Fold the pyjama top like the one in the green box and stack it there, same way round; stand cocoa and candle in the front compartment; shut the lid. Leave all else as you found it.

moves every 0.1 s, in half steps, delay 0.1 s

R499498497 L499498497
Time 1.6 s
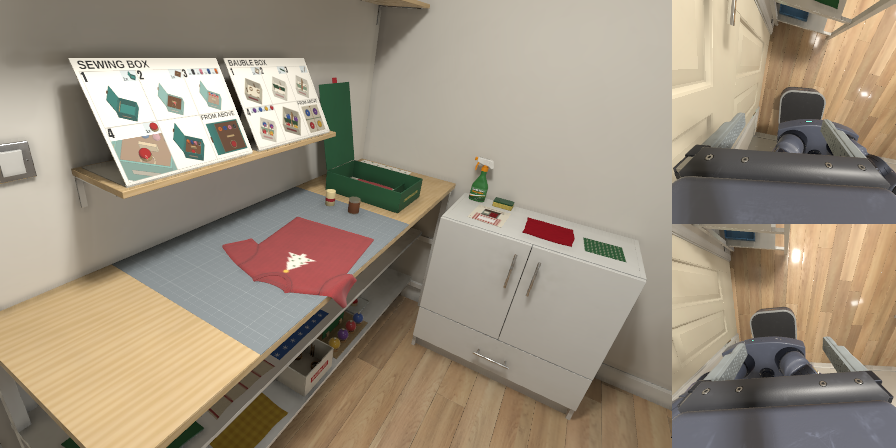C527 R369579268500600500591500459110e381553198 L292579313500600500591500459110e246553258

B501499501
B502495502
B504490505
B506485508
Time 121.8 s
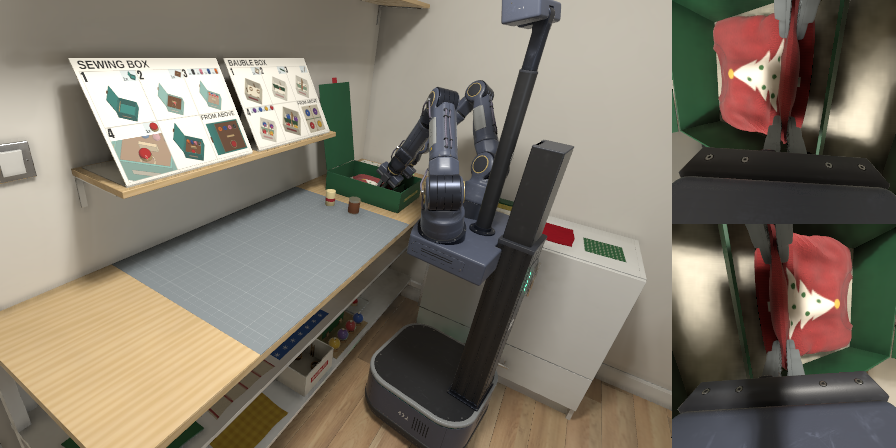C527 R582657687450586512427451548007e657544665 L566657662468585541572550452008e599546591

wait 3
R499498497500500500505 L499498497500500500505
R499498497500500500510 L499498497500500500510
hold
R501498498502500501519 L501498498501500498518
hold
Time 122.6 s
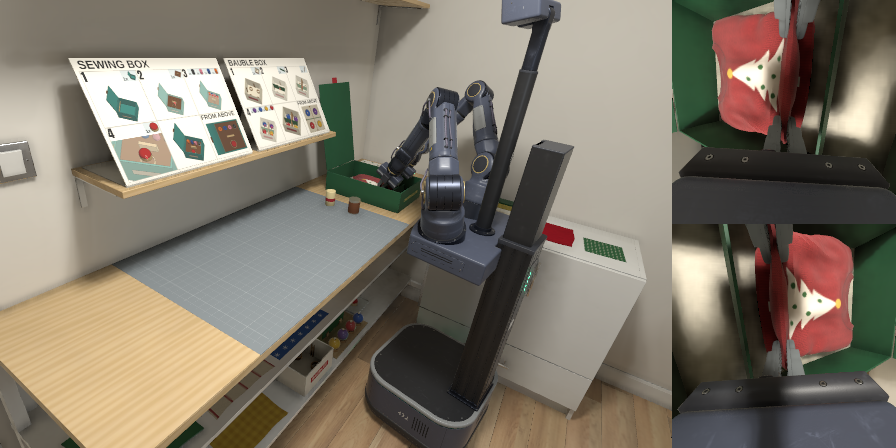C527 R582657687450586512427451548007e657544665 L566657662468585541572550452009e599546591

hold
hold
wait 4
R505494494498500499500 L507496495
R511492492497500496500 L511492492497498496500
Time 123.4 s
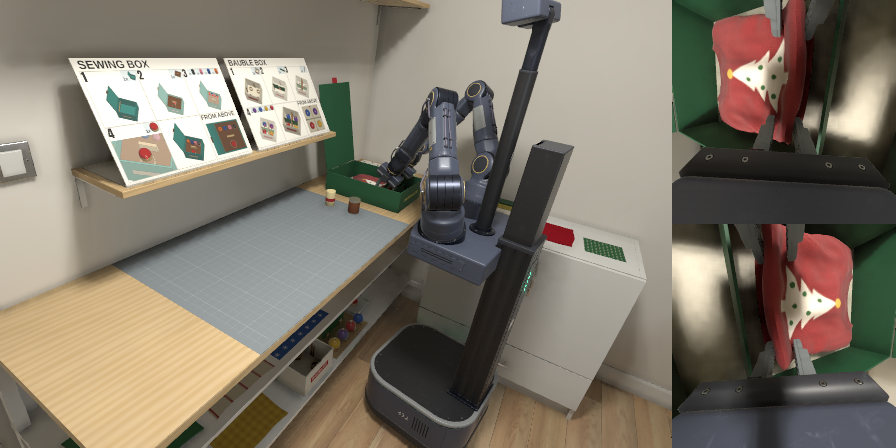C527 R582657687449585512427450547026e656544665 L566657662468585541573550453026e598546591

R514488489498500495500 L515486487496498494500
R515484487496498494500 L513484487496500494503
R516480486495498493500 L517482484495500493500
R520478486494500490503 L520478486495500491500
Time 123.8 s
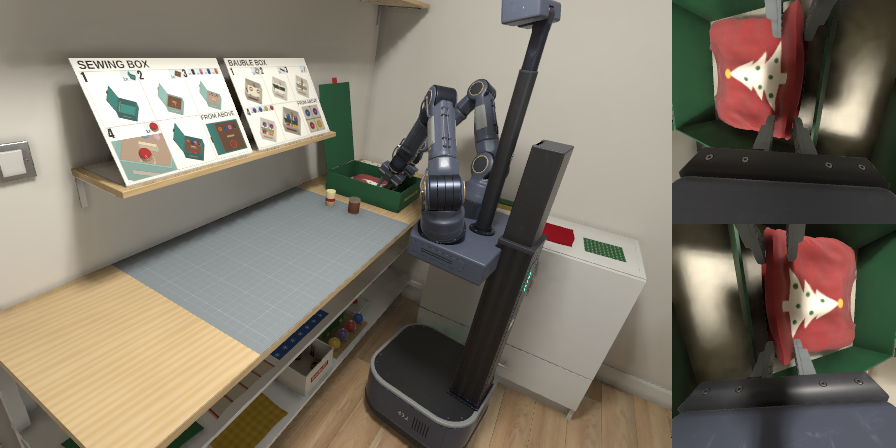C527 R585655685452587510426453548026e659542663 L569655660471587539575546452026e595543588

R519476485494500490500 L520474486495500491500
R519472485495500493500 L518472486495500491500
R518470486496500494500 L515470487495500493500
R515468487496500494500 L515470487496500494500
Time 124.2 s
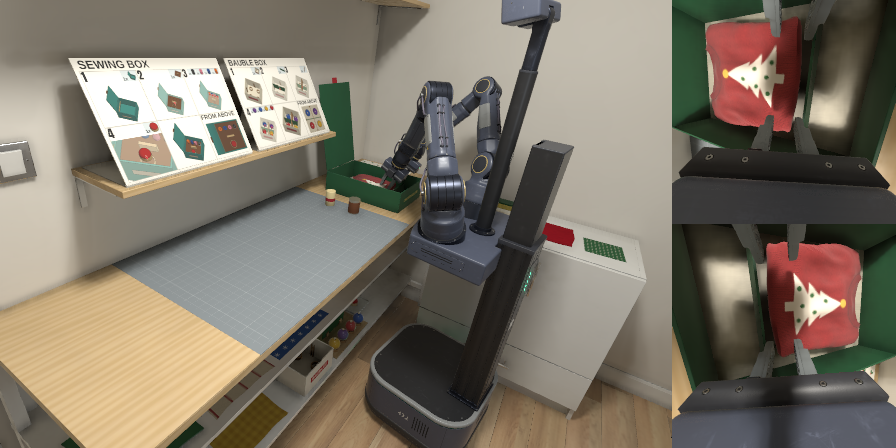C527 R589650682457590506423460550029e663539660 L573650658476590536577540451029e590539584

R512468488496500494500 L512470488496500494500
R509468491496500494500 L511468492496500494503
R504468496496500496500 L504468496496500494500
R502466496497500496504 L502468496497500496505
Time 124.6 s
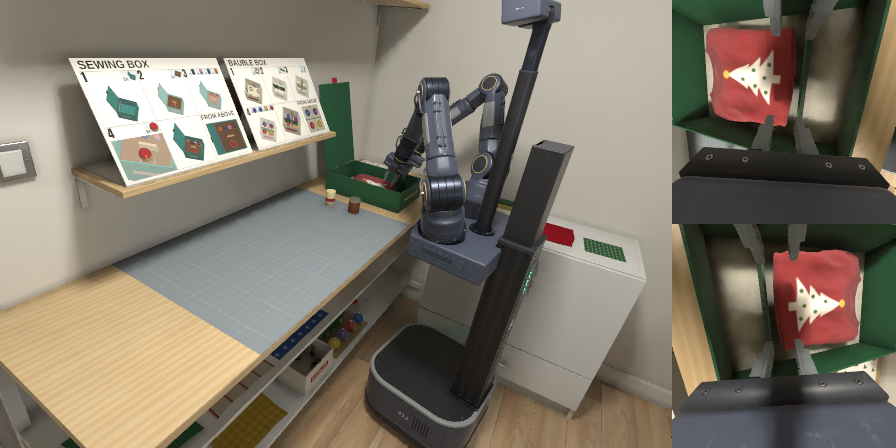C527 R592644681462592504421465551029e666536655 L576644656481592533579535449029e586536579

R502468496497500496500 L502468496497500496500
R500466496497500496506 L502466496499500497506
R499466497 L499466497499500497500
R498466499499500497500 L499466497497500496500
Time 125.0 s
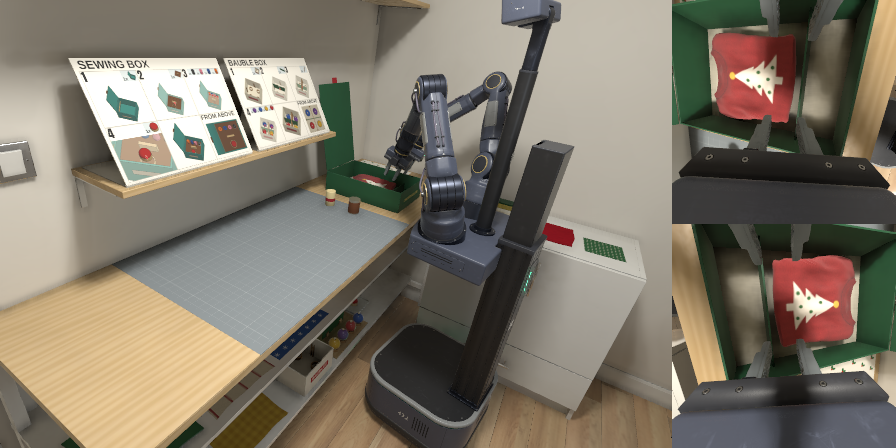C527 R592638680464593502420468552035e668533652 L576638656483593532580532449035e582534576

R499466497497500496500 L499466497497500496500
R498466499497500496503 L498466499497500496503
R498466499497500496500 L498466499
R498468499499500497500 L498468499499500497500
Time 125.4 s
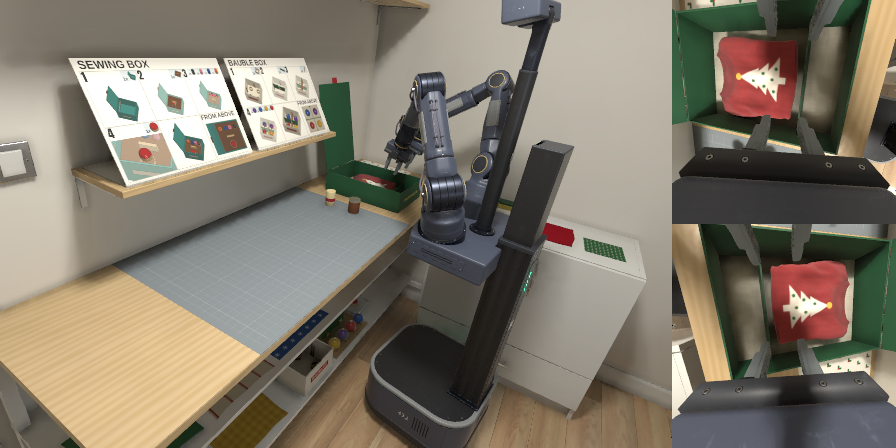C527 R592631681466594501420471552038e669532649 L576631656485594530580529448038e580533572

R498470499499500497500 L496472498499500497500
R496472498499500497500 L496474498
R496478500499500497500 L497478501499500497500
R498484499499500497503 L498482499
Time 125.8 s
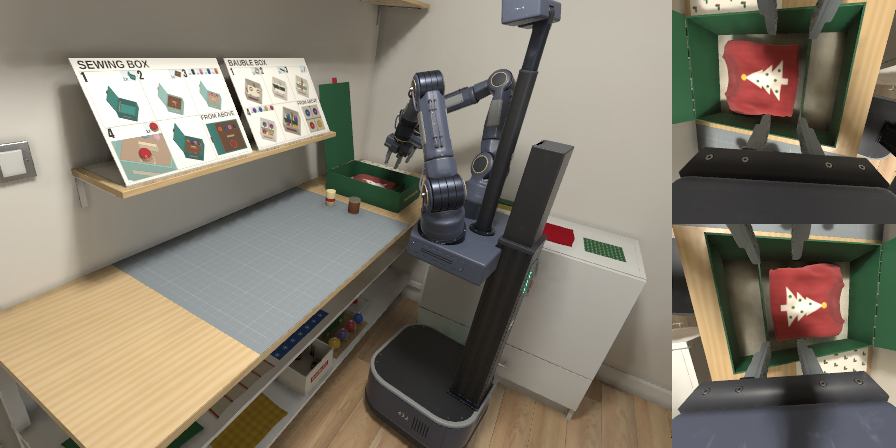C527 R591624681468595500419473552038e670531647 L575625656487595529581527448038e578532570

R498490499
hold
L501498498
hold
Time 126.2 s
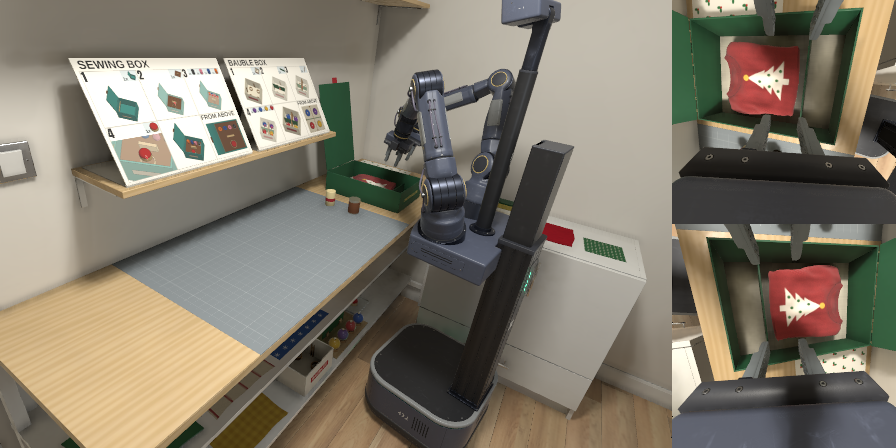C527 R591622681469595499419474553041e669531647 L575622657488595529581526448038e577532570

hold
hold
R499490497501504503500 L496498494498494499503
R496482500502510505500 L493498488498490499505
R495476502501514507500 L490500484499486497500
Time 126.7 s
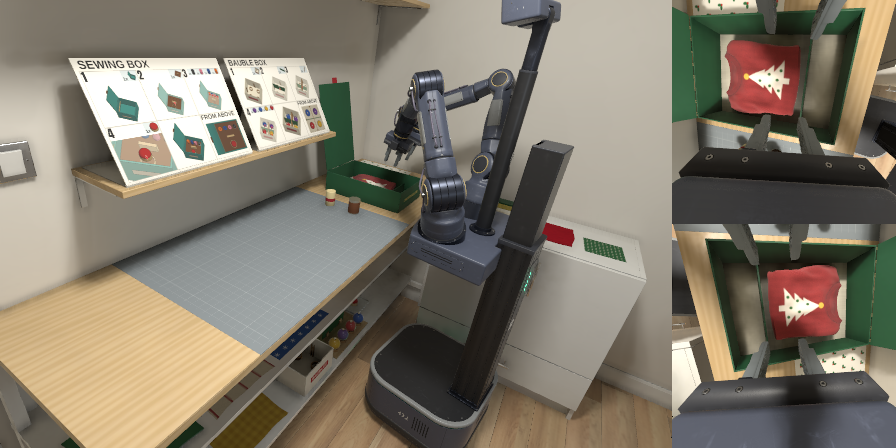C527 R590621682468595500420473554041e670530647 L574622656487595528583526450038e578532570

R492474503501516507500 L489500481499484497505
R491470505501518507500 L487500480497480496500
R489466504502522510503 L486500480497478496503
R488462505501524512500 L481500475497474496500
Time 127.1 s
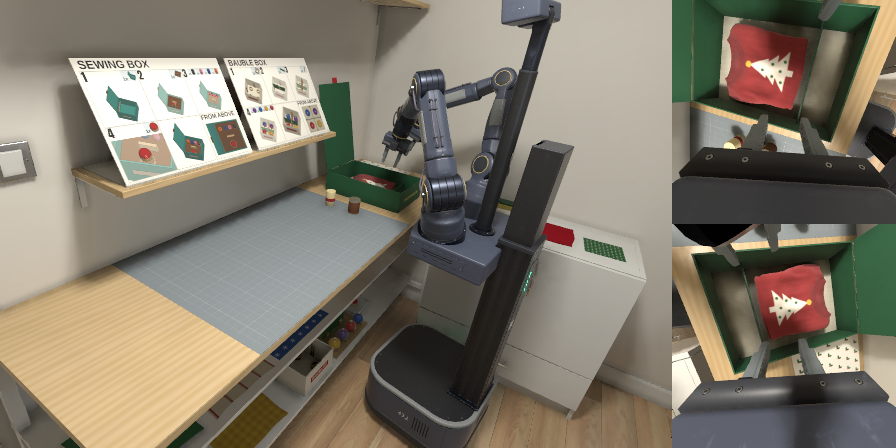C527 R589616683463593505429469563041e671529644 L572623653486596525589523460048e578531569

R488458507501526512504 L480500472497472496503
R487456509501528512500 L480502472496472496500
R485456508503530513500 L480502472496472496503
R485458508503528513500 L479502474496472496500
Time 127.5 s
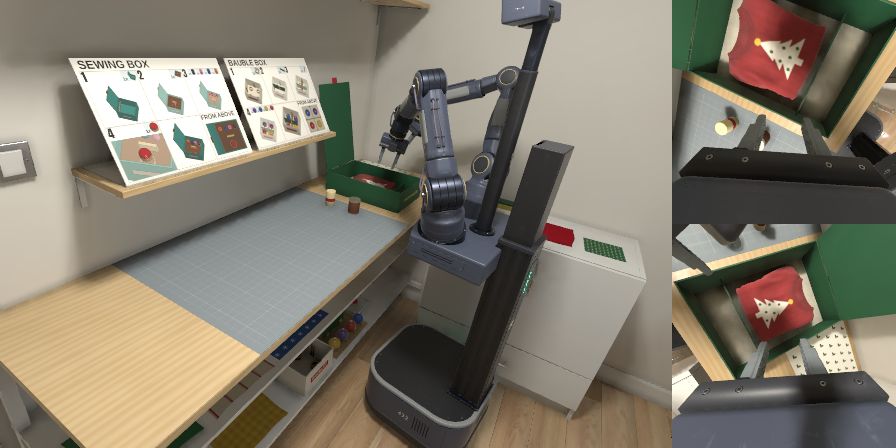C527 R586608685458590512444464574045e673527639 L568623649485597520595520476051e579530567

R487458509501528512503 L479502474496472494503
R486458511501528512500 L479502474496470494500
R484460510503528513500 L479502474497470496503
R485462508502528514500 L481504475497472496500
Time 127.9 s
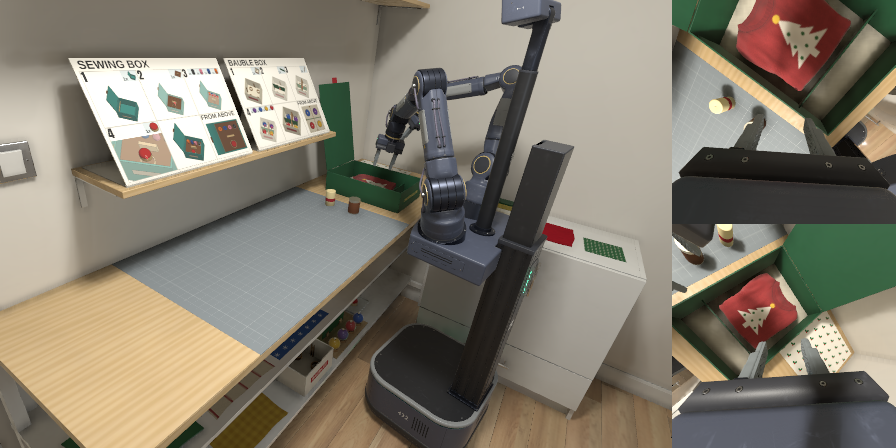C527 R583599688453585523466458584048e674526636 L563624643485598513599515499060e578530566

R485462508500528513503 L480504472497472496500
R485462508497524516500 L479504474500472496500
R481462506494520521500 L478506476502472496504
R481464506492518525500 L479508479502474496500
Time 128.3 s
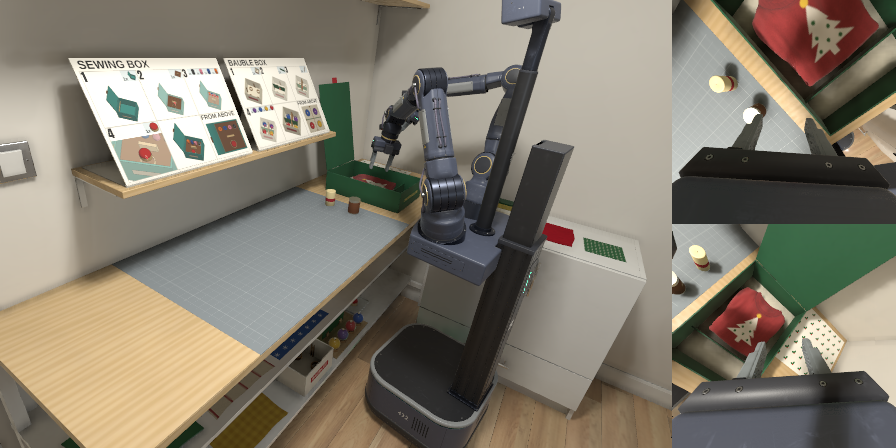C527 R579591690449580532488457589051e675525634 L559625638486599509597512519064e578529565

R479464505492516525500 L479510479502474496503
R479462505490516524500 L478512478504474497500
R479462505490518524503 L478512478504474497500
R479464507492518525500 L478514478504474497500
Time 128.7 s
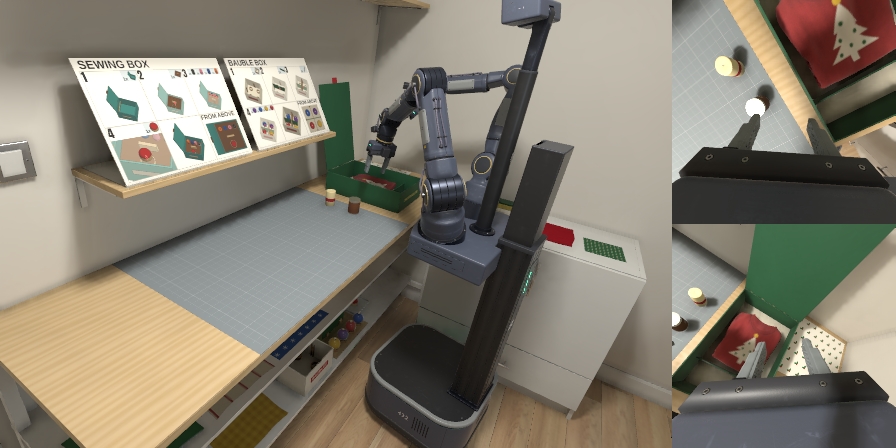C527 R575584692440572533507463593051e676525633 L554628634486599508592510538067e577529564

R478466505492518525505 L479516479504474497504
R478464505490516524500 L478516480504474497500
R478464505490516524500 L478518478504474497503e502502505
R477466506492518525500 L477520480504474497500
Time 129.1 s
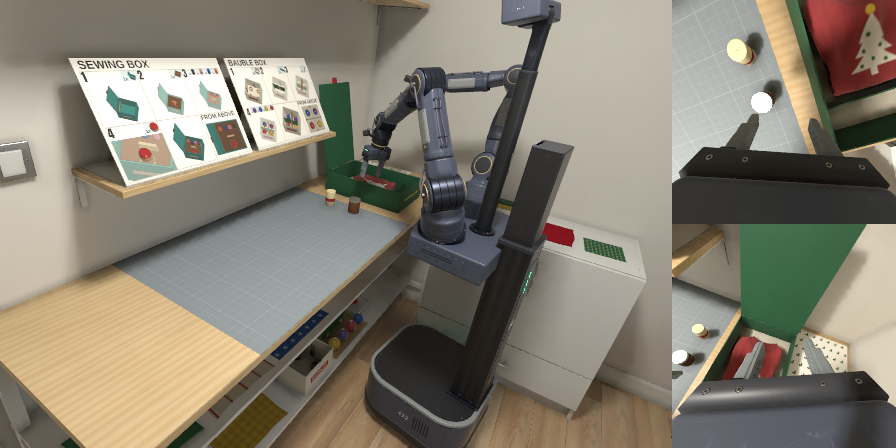C527 R570576693432563537524472593056e676525632 L550631630487599508583507555074e576529563

R475468505492518525500 L477522480504472497500
R475468505491518522500 L477522480502472496500
R475468505491516522503 L477522480502474496504
R478468505493516523500 L478522482504476497500
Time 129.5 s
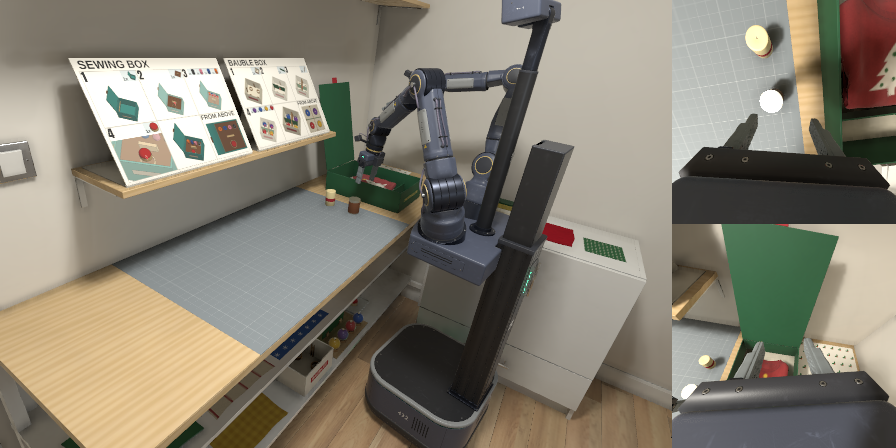C527 R565570695427554542540484590056e675525633 L545636626488599507571504571078e576529565

R482472505494514521500 L481520484504480497500
R483478503494512517500 L485518486503482499500
R485480504495512515500 L487516487501484498500
R487484503496510513500 L489512490501486498500
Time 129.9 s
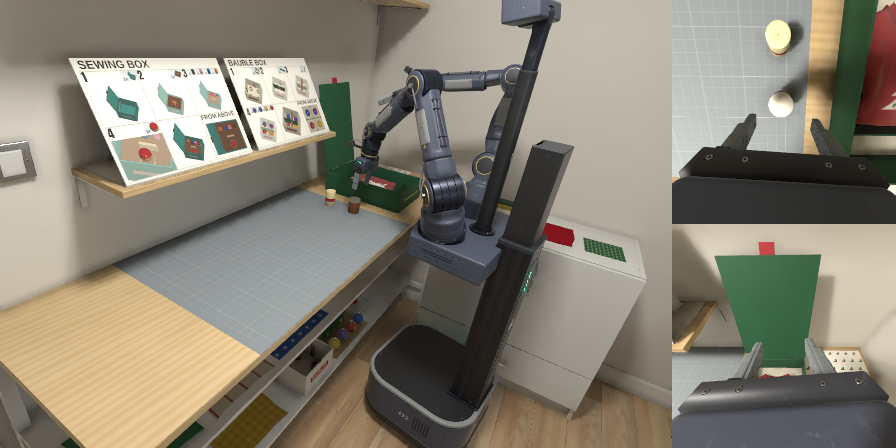C527 R560565697425546547551495586059e674525633 L541641623488599507559501580078e574531566

R491486500497506510500 L488508492503488499500
R496492498497504505500 L494504495
R499496497
hold
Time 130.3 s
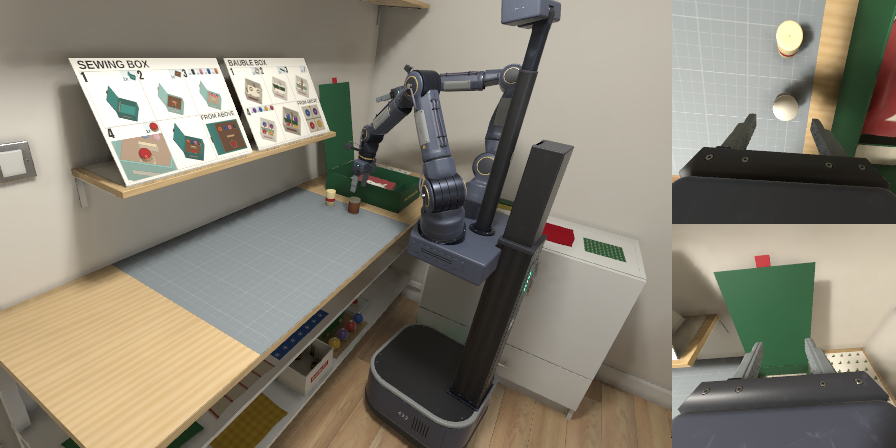C527 R559563697424542549555500584059e672524633 L539642622488599508554500584078e573531567

R501498498
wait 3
R503498499
hold
hold
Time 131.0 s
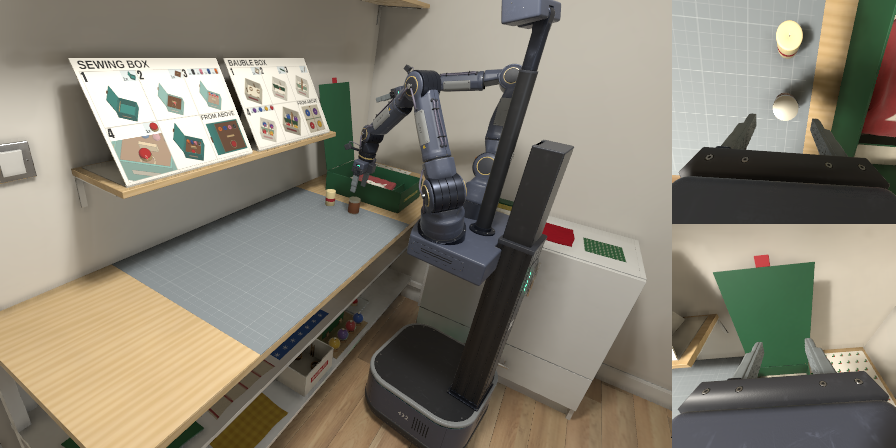C527 R559563698424543549555500584059e672524634 L539642622488599507554500584078e573531567

R502498496
hold
L501504498
L500512500
L498524504
L496530504
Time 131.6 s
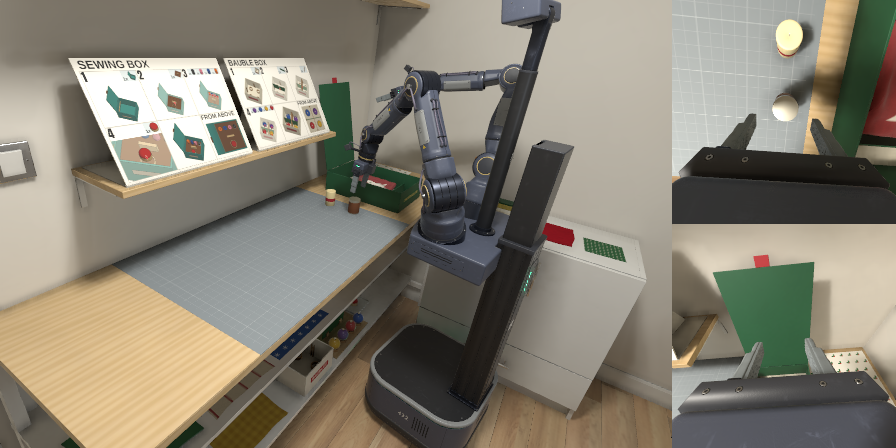C527 R559563698424542549555500584059e673524633 L539643623488599507554500584078e573532568

L496534504500500500497
L497536505
L498536504500500500496
L496536503
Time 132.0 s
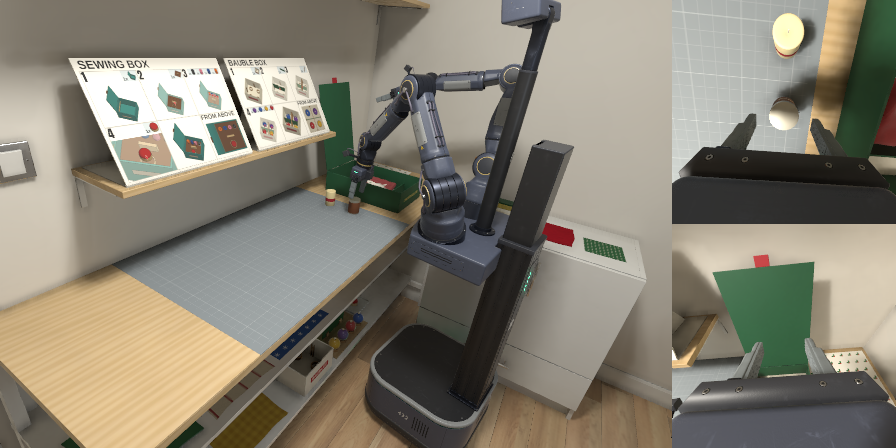C527 R559563698424543549555500584059e672524633 L538651624488599507554500584078e571536573

L497538501500500500497
L497536501
L498532499
L500528500
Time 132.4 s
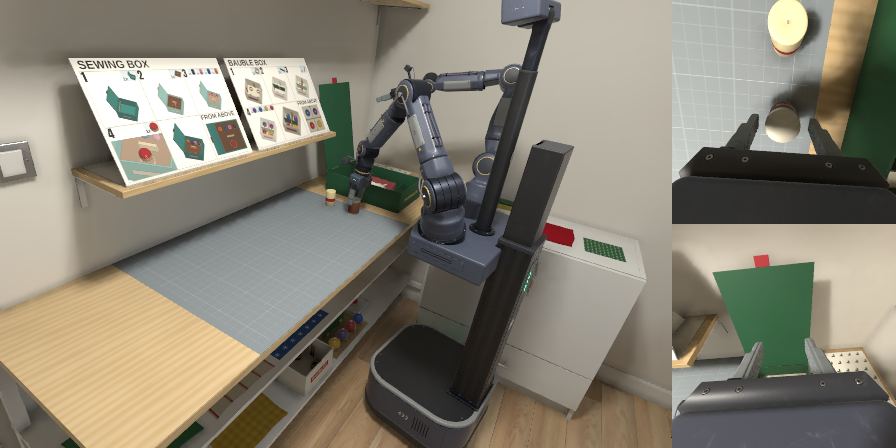C527 R559563698424543549555500584059e673524633 L537659625489599507554500584071e569540578

L500518500
hold
hold
hold
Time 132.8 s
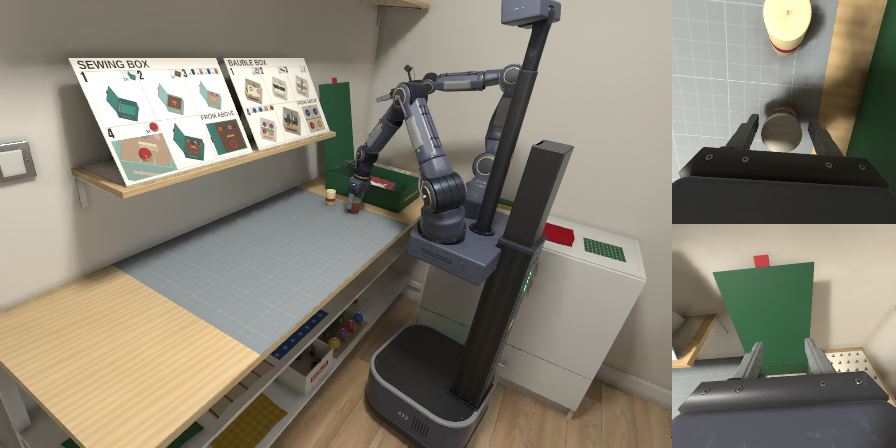C527 R559563698424543549555500584059e673524633 L537663625489599507554500584071e568542580

L500498496502500501494
hold
hold
hold
L501500498500502500494
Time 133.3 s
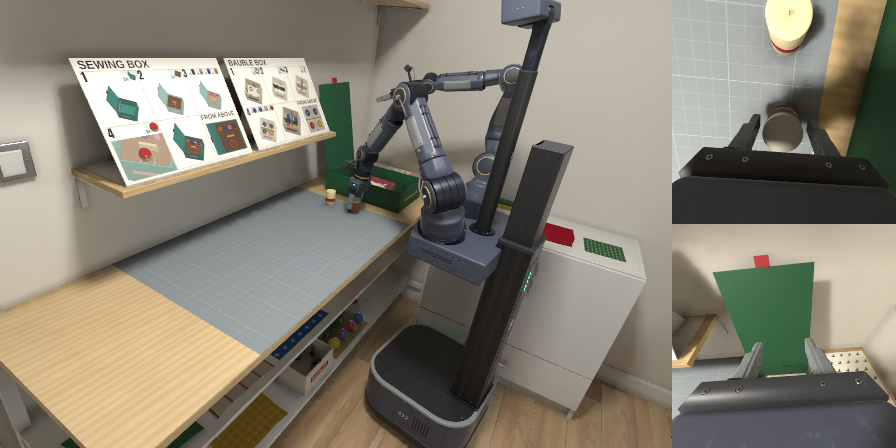C527 R559563698424542549555500584059e673524633 L537663625488599508554500584065e568542580

hold
L501498498500500500494
L501498498
L501498498502500501494
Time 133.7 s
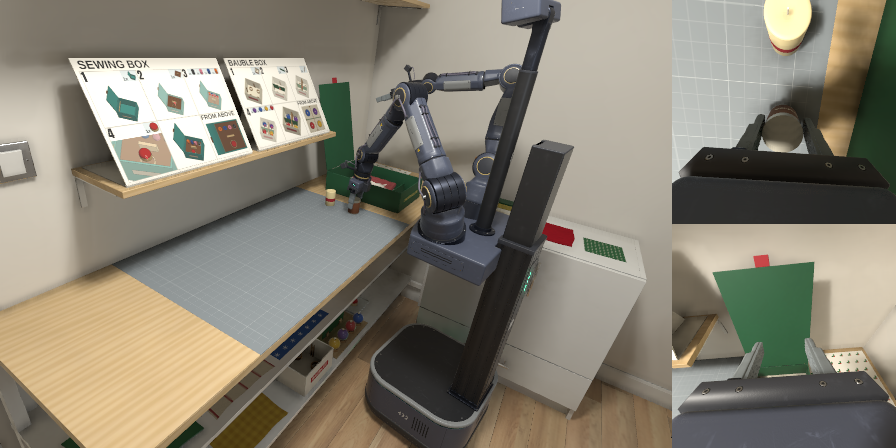C527 R559563698424543549555500584059e673524633 L537663625488599508555500584054e568542580

hold
L501500498500500500494
hold
L501500498500500500494
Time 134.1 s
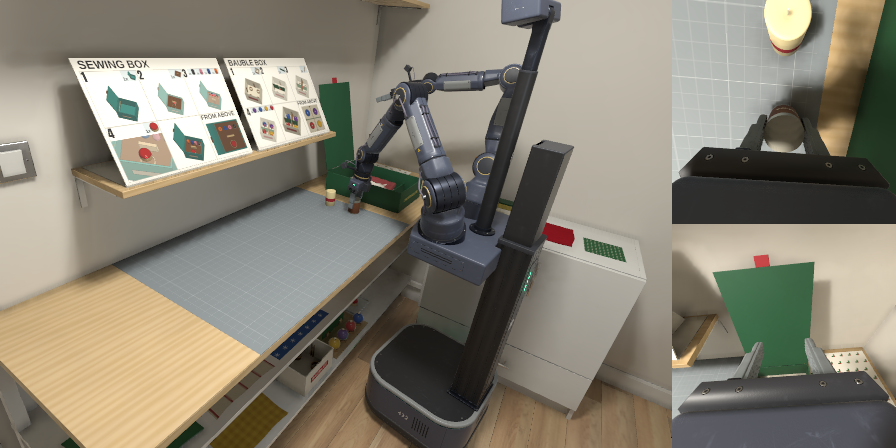C527 R559563698424542549555500584059e673524633 L537663625488599508555500584047e568542580

R499498497 L501496498
R496494500 L501486498
R489488504502500501500 L501472498
R485482508 L503460499
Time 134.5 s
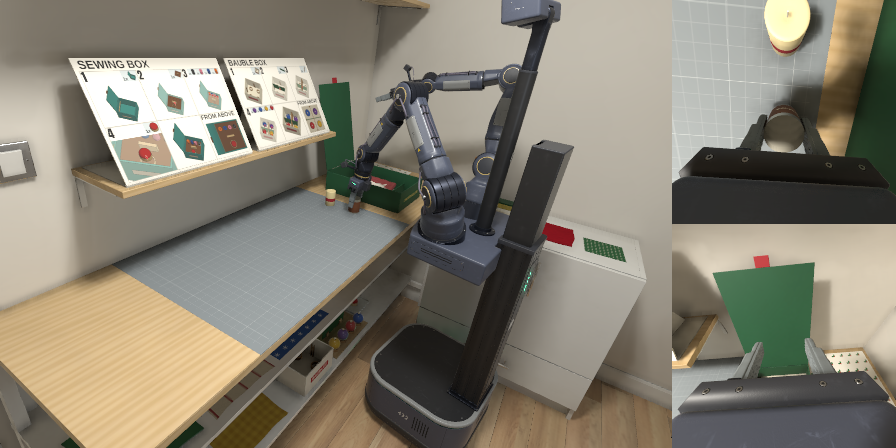C527 R558563698424542549555500584059e672524634 L537661625488599508555500584047e568542579

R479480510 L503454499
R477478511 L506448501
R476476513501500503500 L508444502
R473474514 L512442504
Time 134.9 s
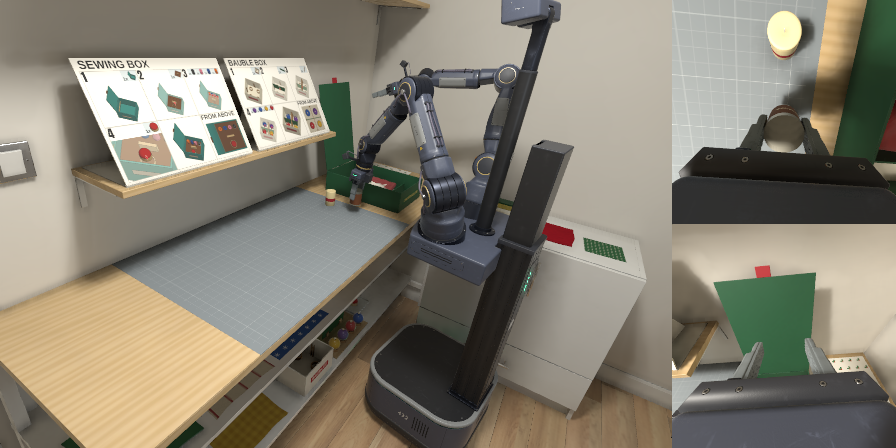C527 R554559700424542550555500584059e669525636 L538653625488599508555500584047e570537575

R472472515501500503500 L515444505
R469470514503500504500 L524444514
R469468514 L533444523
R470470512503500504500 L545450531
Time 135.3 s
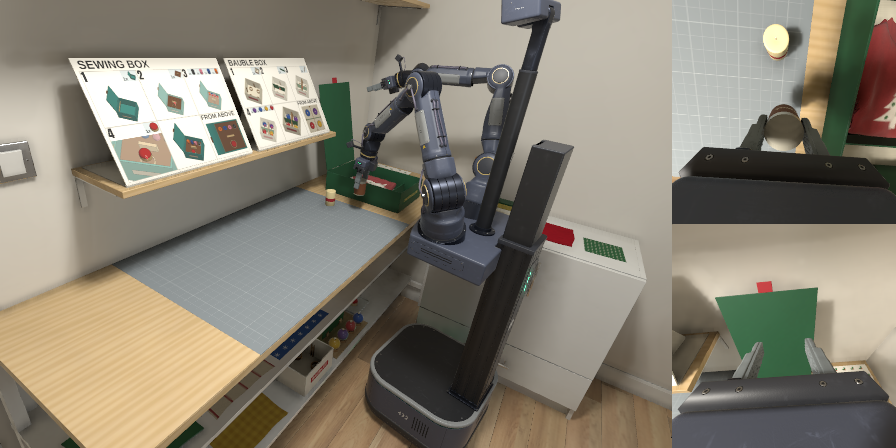C527 R547553704423540550555500584059e664526640 L542640628488599508555500584047e574532569

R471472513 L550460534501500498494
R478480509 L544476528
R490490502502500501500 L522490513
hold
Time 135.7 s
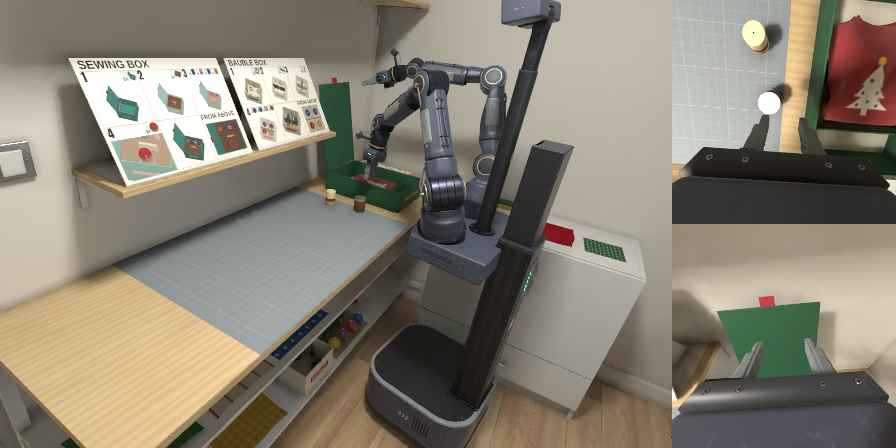C527 R542549707423539550554500584059e658528643 L551633635489599508555499584036e580531569

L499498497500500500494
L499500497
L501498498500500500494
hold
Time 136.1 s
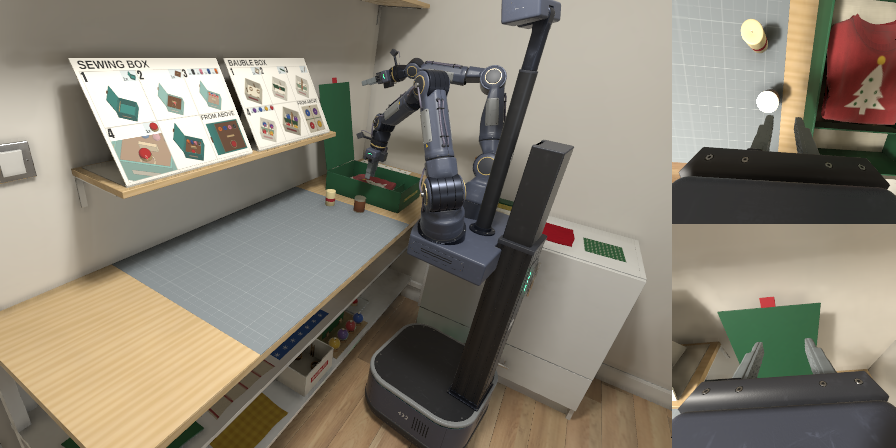C527 R542548707422538550554500584059e658528643 L551633635489599508555500584024e580531569

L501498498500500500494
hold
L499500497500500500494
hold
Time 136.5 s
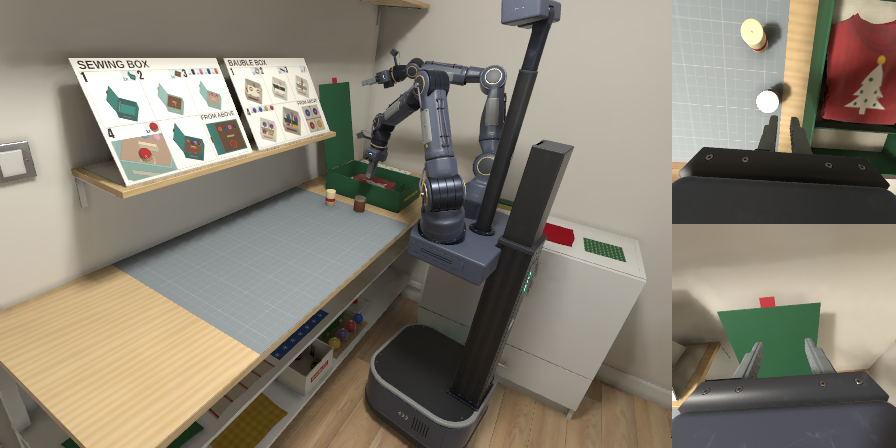C527 R542548707422538550554500584059e658528643 L551633635489599508555500584012e580531569

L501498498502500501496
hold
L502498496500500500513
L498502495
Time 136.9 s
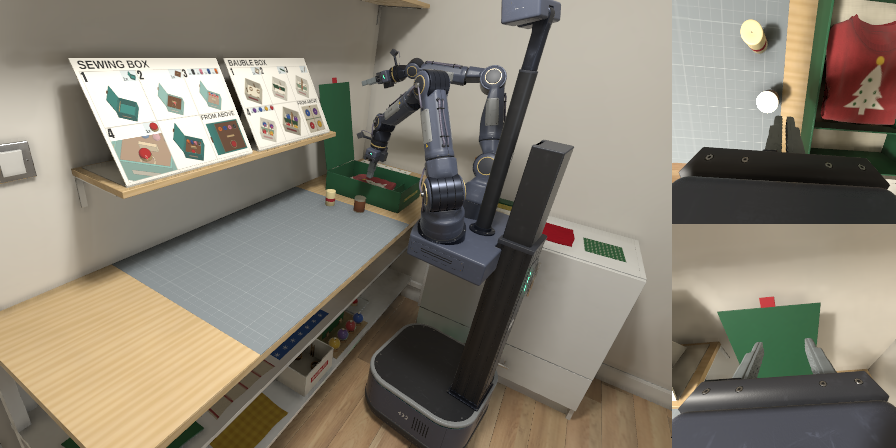C527 R542548707422538550554500584059e658528643 L551633635488599508555499584005e581531569

L493508492499500497527
L489514490
L486518488497500496534
L484522488496500496500
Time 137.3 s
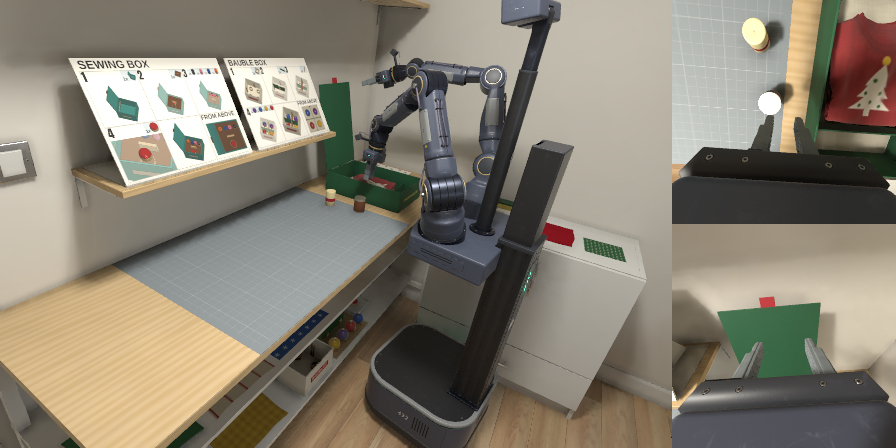C527 R542548707422538550554500584059e658528643 L549635634490599507555499584036e579531569

L482526487496500496523
L484528488498500495500
L487530489498500495513
L489532490496500496500
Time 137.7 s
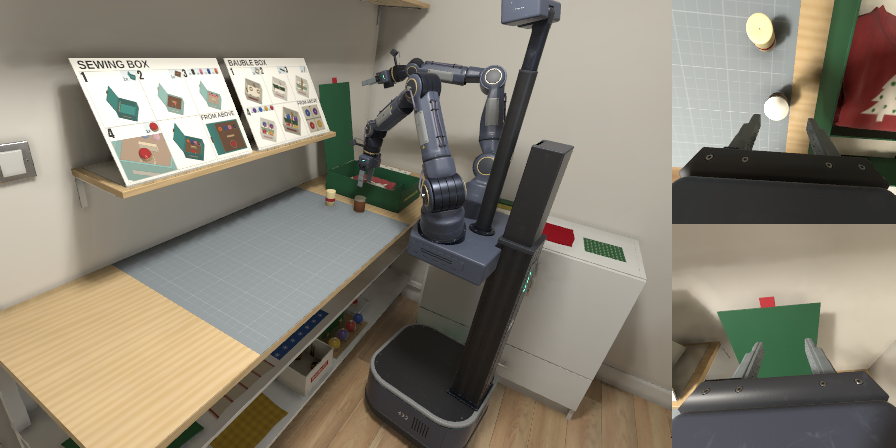C527 R542548707422538550554500584059e658528643 L546640632493600505555500584066e575534572

L493532492496500496500
L495530493498500495500
L495534493498500495500
L496534494497500496500
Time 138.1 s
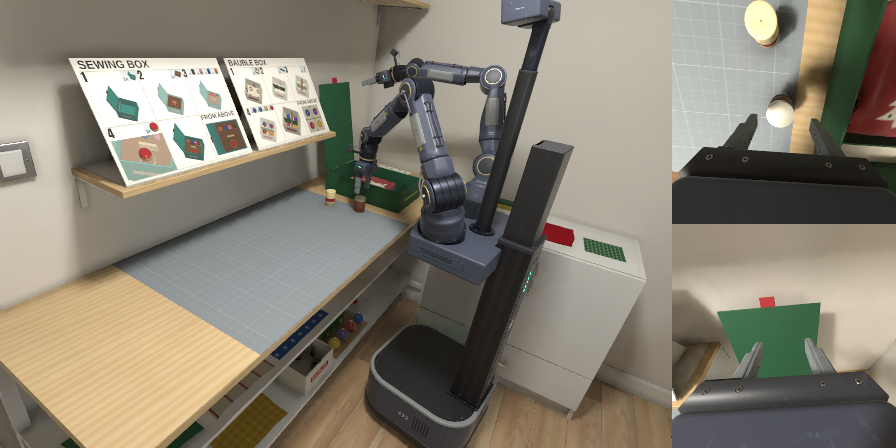C527 R542548707423538550554500584059e658528643 L544648630497600502555500584075e571537575

L498536495497500496500
L500534496
L499534497499500497497
L501534498
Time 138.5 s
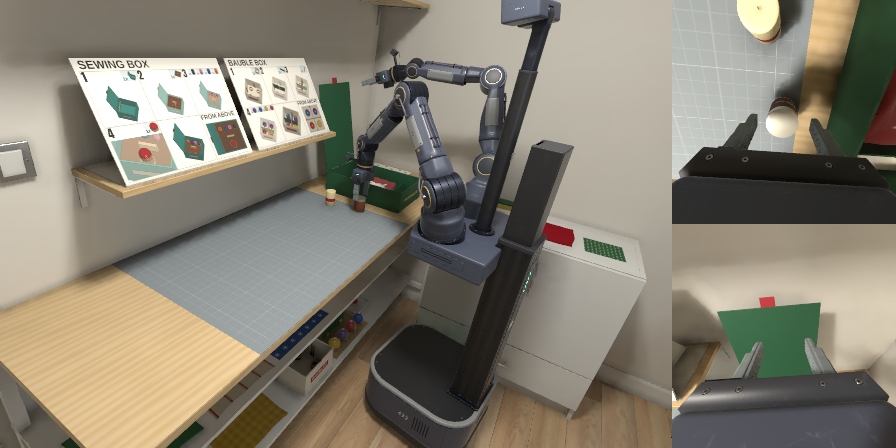C527 R542548707423538550554500584059e658528643 L543655630500600500555500584075e568541579

L501536498500500500496
L501532498
L502528496
L501524498
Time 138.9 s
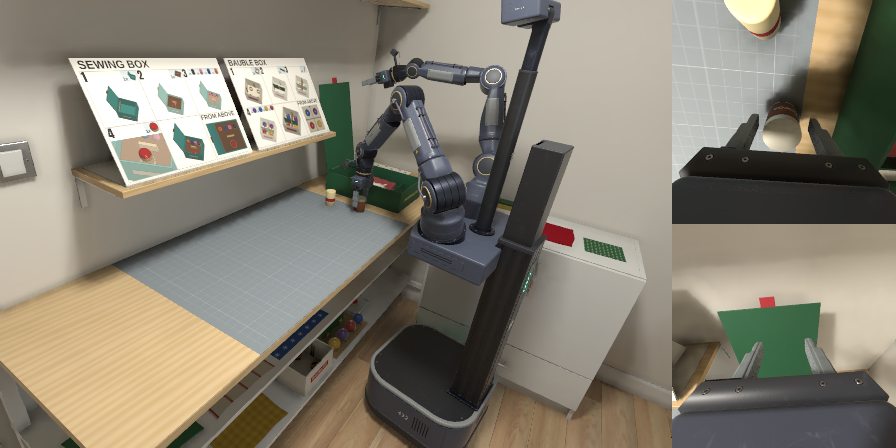C527 R542548707423538550554500584059e658528643 L543663630500600500555500584071e566545582

L501520498
L501512498
hold
hold
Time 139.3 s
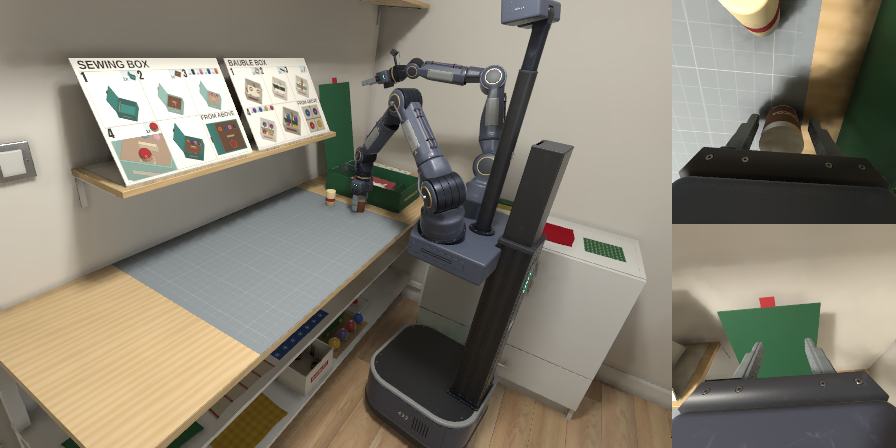C527 R542548707423538550554500584059e658528643 L543667630500600500555500584071e566547584

hold
hold
L499498497
hold
L498498499
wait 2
L501500498500500500464
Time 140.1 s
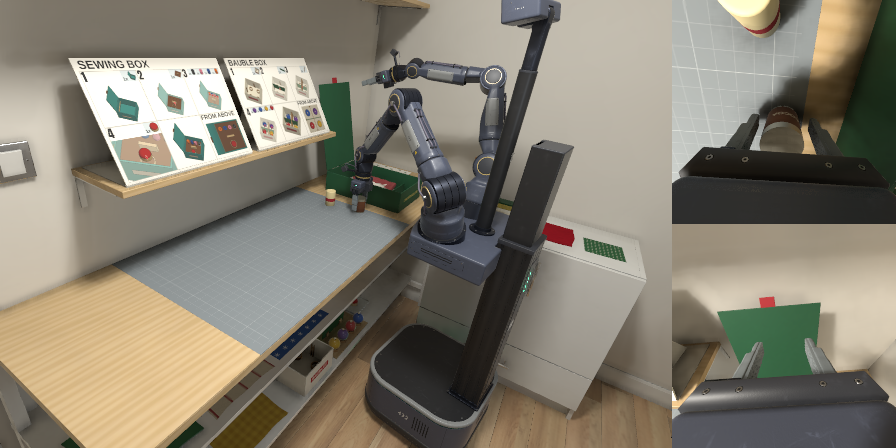C527 R542548707423538550554500584059e658528643 L543667630500600500555500584071e565547584

hold
L502500496500500500460
L502498496500500500460
L502498496500500500460
L503498499500500500460
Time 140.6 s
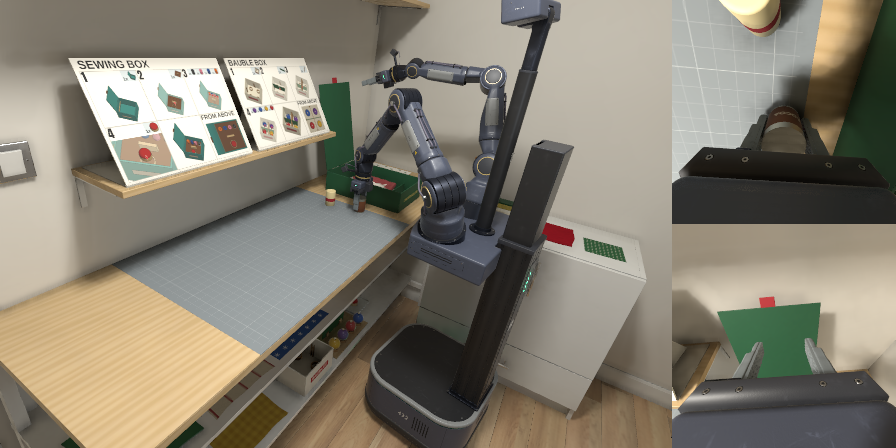C527 R542548707422538550554500584059e658528643 L543667630500600500555500584047e565548585

L501498498500500500490
L501498498500500500490
L499498497502500501490
hold
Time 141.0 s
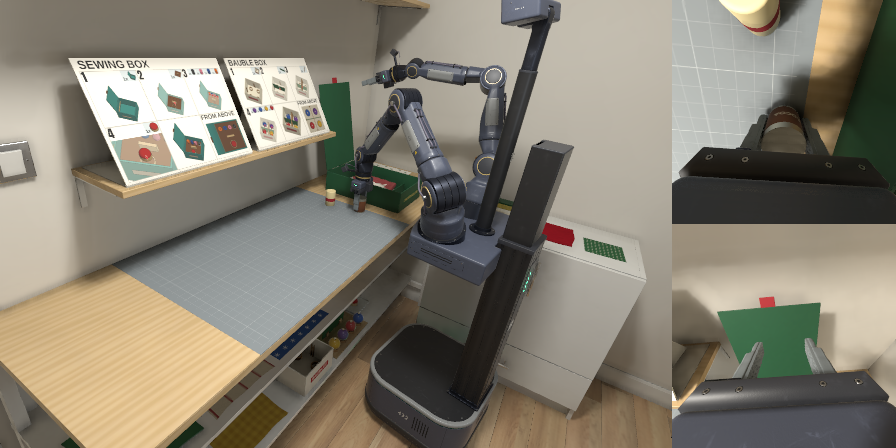C527 R542548707423538550554500584059e658528643 L543667630500600500555500584047e565548585

L501498498
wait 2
L501494498
L501490498
L501486498
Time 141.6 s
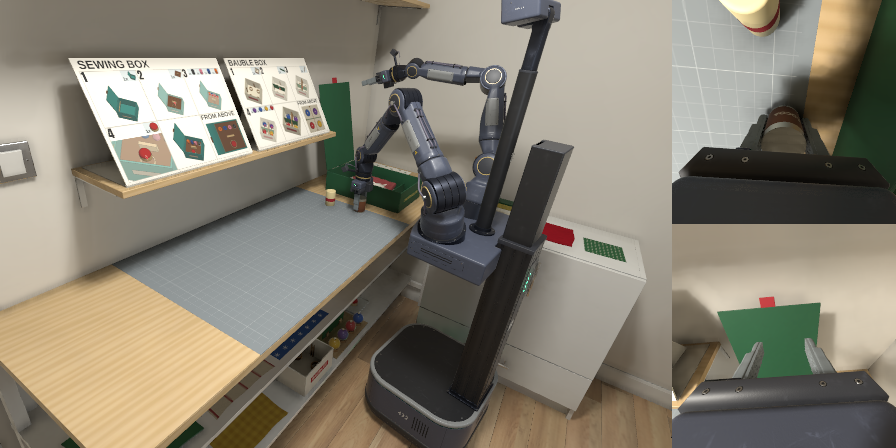C527 R542548707422538550554500584059e658528643 L543666630500600500555500584047e566547584

L502486496
L502484496498498499500
L501484498
L500486500
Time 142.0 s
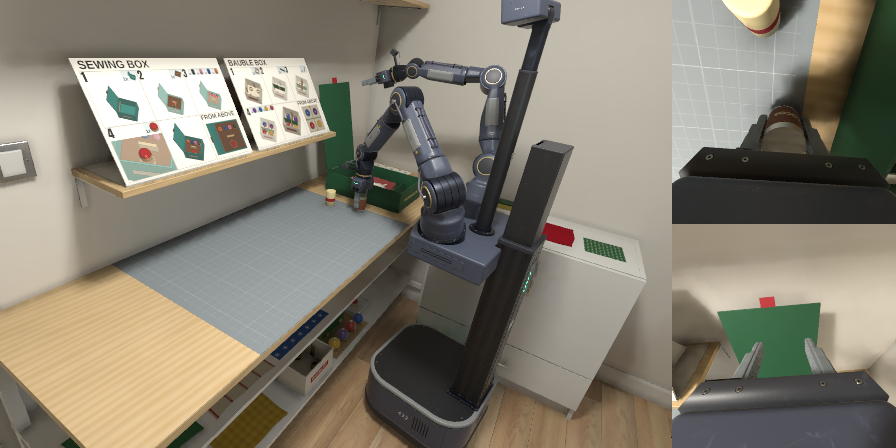C527 R542548707422538550554500584059e658528643 L544664629500600500554500584047e566546583

L499488497
hold
L501496498
hold
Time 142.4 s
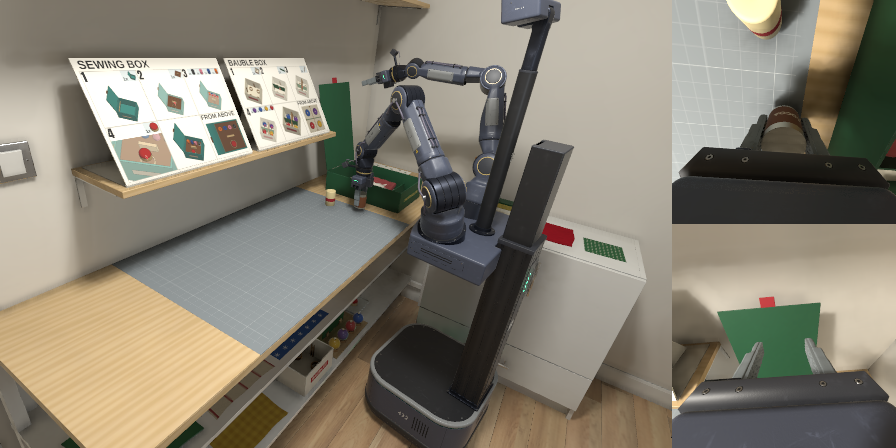C527 R542548707422538550554500584059e658528643 L543662630500600499554500584047e567545582

hold
R497496496 L501488498
R495494497 L501478498
R494492499 L501470498
R493492501501500503500 L503468499
